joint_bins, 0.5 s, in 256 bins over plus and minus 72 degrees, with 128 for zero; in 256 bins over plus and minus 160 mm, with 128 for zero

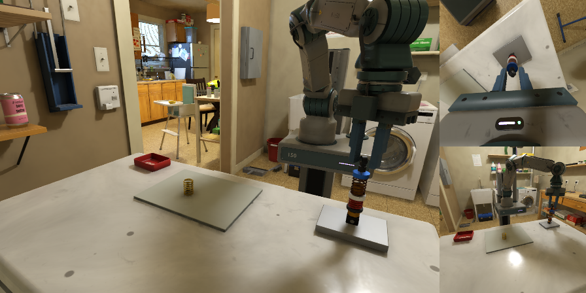R joints 8 44 43 72 -30 75 -118, 641 168 151, 0 0 -100, 46 89 0, 26. Torso joints 476. Camera 1136 150 307, -83 -48 -30, -50 87 0

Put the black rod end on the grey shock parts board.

119 123 109 128 142 124 219 60 128
